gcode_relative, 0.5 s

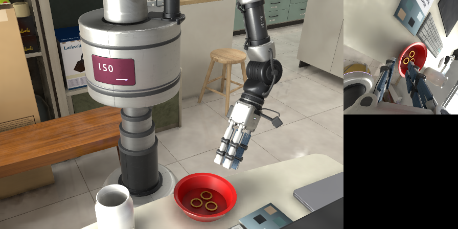R 306 400 87, 51 -23 -83, 76 -34 55, 36. Camera 1058 468 663, -83 -25 -51, -29 96 0

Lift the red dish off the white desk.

G91 G1 X25.5 Y-10.4 Z-39.9
